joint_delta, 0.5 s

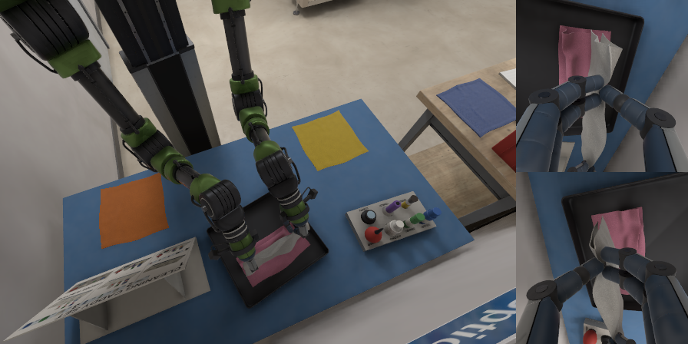R joints -17 20 96 -17 -66 -159, 666 -85 996, 21 0 -98, -98 7 -21, 0, tips 0 -7 143, 12 7 145, -12 7 145. L joints -18 20 95 -18 -66 -158, 666 76 996, 21 0 -98, 98 7 21, 0, tips 0 6 143, 12 -6 145, -12 -7 146. Torso joints 688. Base. Camera 787 -106 1738, -41 23 -88, 53 85 -3

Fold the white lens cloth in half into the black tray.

R503500457481579522501t500503499i500497499m500498499 L503502456479577521500t500497499i500502499m500504499 B500500500
